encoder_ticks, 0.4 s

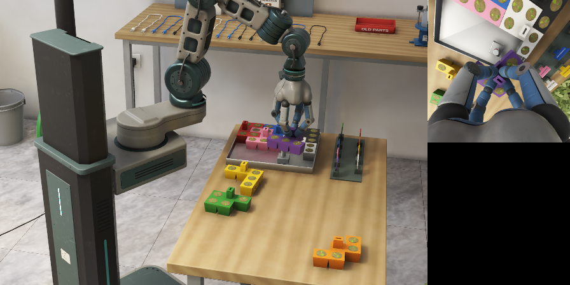R joints 7 54 4 119 0 57 14, 379 -296 921, 0 0 -100, 27 -96 0, 16, tips 0 -14 156, 14 0 157, 0 21 157, -15 0 157. Torso joints 538. Base. Camera -1010 -1463 1740, 61 66 -43, 73 -68 1
2127,2659,2099,3397,2052,2695,2204,16,0,-14,156,14,0,157,0,21,157,-15,0,157,538,0,0,2048

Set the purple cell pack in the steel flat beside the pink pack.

2022,2739,2021,3495,2053,2676,2592,1,0,-2,149,-9,0,143,-2,0,146,5,0,145,538,0,0,2048
